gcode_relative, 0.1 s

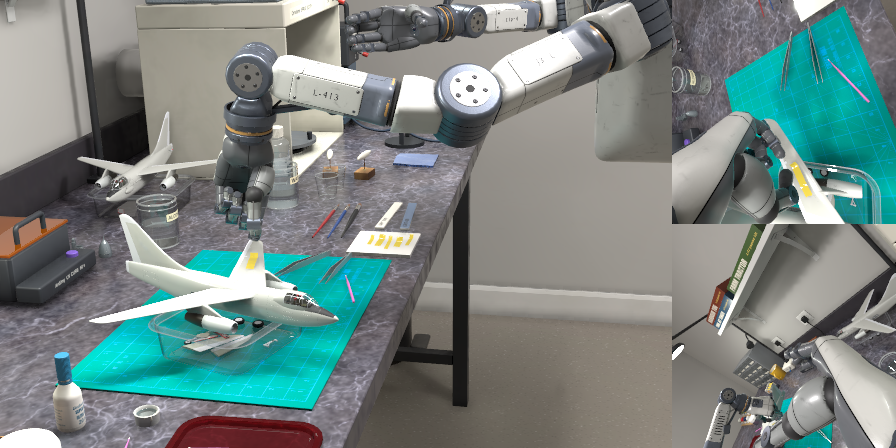R 435 -45 327, 1 100 2, 100 -1 0, 96, tips 15 -12 123, 21 106 124, 4 106 125, -13 107 122, -28 104 102. L 527 401 103, -3 49 -87, -32 82 47, 6, tips 17 -32 107, 18 -62 108, 6 -44 71, -10 -40 62, -21 -39 56. Camera 130 1482 505, 24 -92 -32, -97 -24 -4

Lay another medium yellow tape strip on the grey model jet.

T2 G91 G1 X-4.0 Y-10.6 Z8.2 A-1.1 B-1.4 C-0.8 S6.3
